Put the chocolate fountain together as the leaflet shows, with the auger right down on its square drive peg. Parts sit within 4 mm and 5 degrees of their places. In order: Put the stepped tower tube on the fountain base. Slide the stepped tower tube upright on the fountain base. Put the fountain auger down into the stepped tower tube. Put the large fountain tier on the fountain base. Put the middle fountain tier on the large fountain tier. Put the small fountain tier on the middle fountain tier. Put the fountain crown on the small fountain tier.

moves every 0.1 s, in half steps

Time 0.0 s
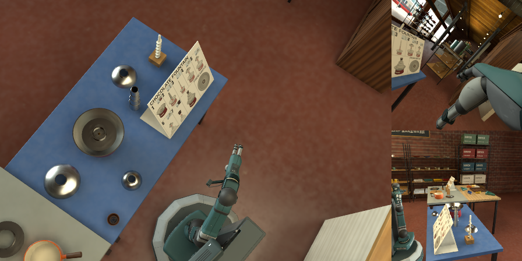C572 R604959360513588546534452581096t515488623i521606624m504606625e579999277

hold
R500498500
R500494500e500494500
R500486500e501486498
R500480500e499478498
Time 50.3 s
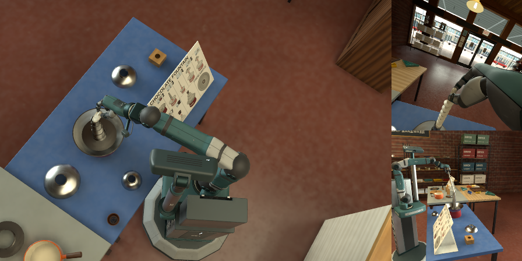C572 R465893386451587496436467569000t516537624i516559625m507545563e590874333

hold
hold
hold
R497502503499500498500
R493506508497502497500
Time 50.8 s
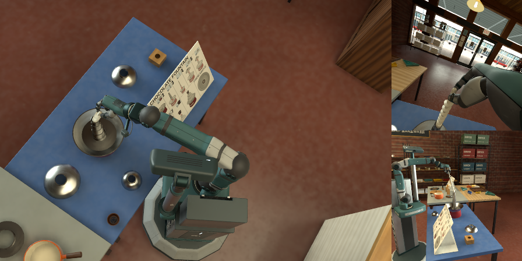C572 R464894386452587495436468570000t516537624i516559625m507545563e589874333

R488508513495504496500
R487506517
R484504520496504499500
R482502520494504498500
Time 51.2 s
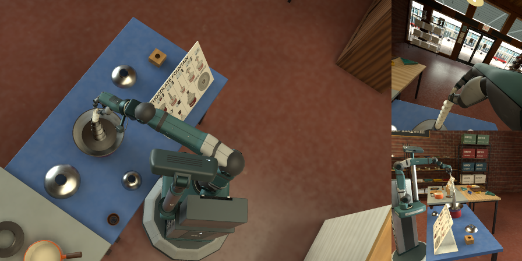C572 R462895389453588494437472572000t516537624i516559625m507545563e585874335

R482502520497504497500
R484502520499504498500
R486504519497504497500
R487508515495504496500
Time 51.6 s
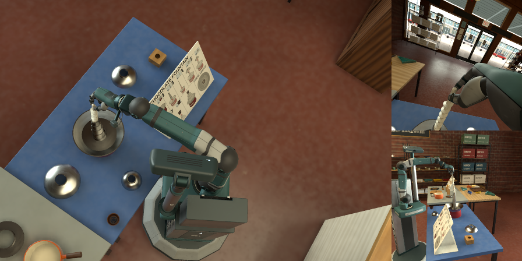C572 R457896394455589492438476575000t516537624i516560625m507545563e579873338

R490514514495504496500
R490516514495504496500t499506498
R492524512493504496500
R492532512493504494500
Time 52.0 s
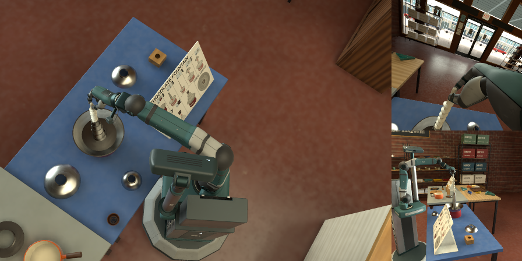C572 R456900396458590489440481578000t515537624i516560625m507545563e575874340

R493544508
R496554505501500498500
R498554501506492493500
R498550501514484487500
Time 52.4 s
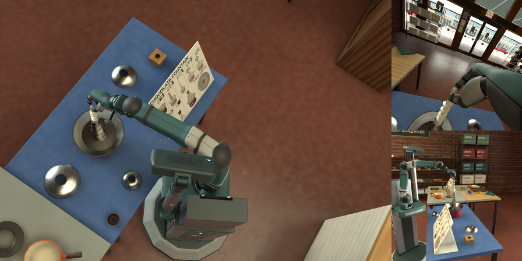C572 R454912397463592489437483575000t515537624i516560625m507545563e573874341

R496546501518480482500
R496540501518478480500
R494538500518476480500
R494538500518476480500
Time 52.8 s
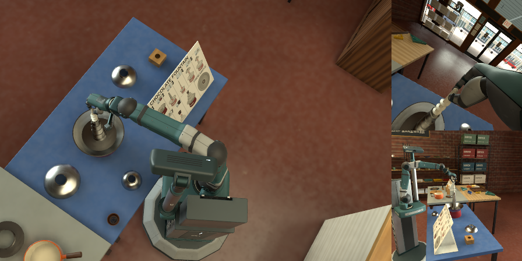C572 R454921398478597497422484561000t515537624i516560625m507545563e569874343

R496538501518474480500
R496538499518474482500
R494538498518474482500
R496540499516474482500
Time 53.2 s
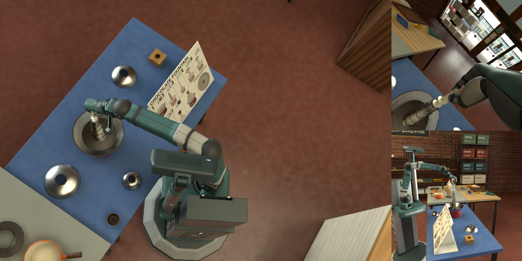C572 R453930398491599507410489542000t515537624i516560625m507545563e565875345

R496538499515474484500
R496534499515476486500
R498524499509486490500
R500512500
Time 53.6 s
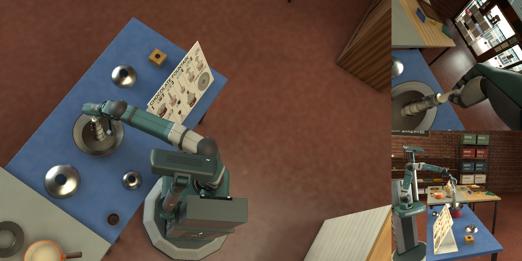C572 R453937398499599515404495529000t515537624i516560625m507545563e561876347

R500504500
R500502500500500500500
R500500500
hold
hold
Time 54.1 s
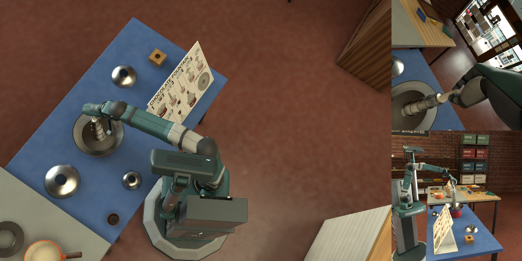C572 R453937398499599515404495528000t515537624i516560625m507545563e561876347

hold
R501518502496506501500
R503536503493510502500
R501536502493508502500
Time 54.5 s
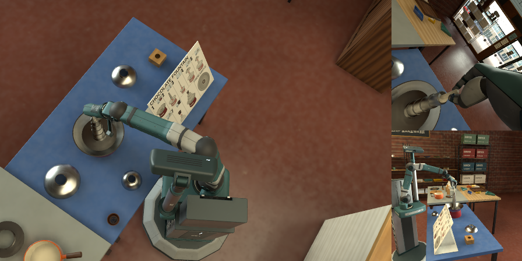C572 R453942399499599512406495533000t515537624i516560625m507545563e560876347

R502526501498504501500
R502522501
R502520501
R502512501
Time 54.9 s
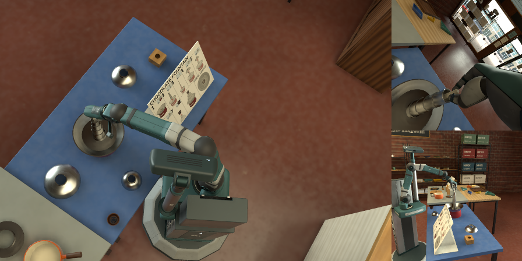C572 R453947399498599511406495534000t515537624i516560625m507545563e560877348

hold
Rt501506498
R500500500
Rt501505499i501494499
R500502500t500502500i500498500
Rt500499500i500501500
Rt500497500i500503500
